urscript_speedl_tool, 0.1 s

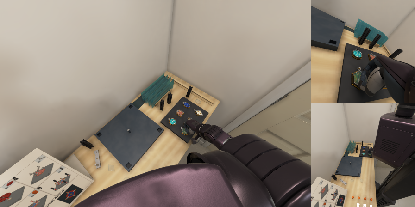R 174 676 243, -17 98 -5, -32 -1 95, 0, tips 14 34 89, 16 41 90, 5 37 56, -8 34 50, -18 33 45. Base. Camera 1555, 0 85 53, 100 0 0

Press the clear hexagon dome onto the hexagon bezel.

speedl(in_tool([0.000, 0.000, 0.000, 0.00, 0.00, 0.00]), a=5)
rq_move(255)
set_thumb([0.000, 0.000, 0.000])
set_index([0.000, 0.000, 0.000])
set_middle([0.001, 0.001, -0.014])
set_ring([0.000, 0.000, 0.000])
set_little([0.000, 0.000, 0.000])
set_base([0.000, 0.000, 0.00])
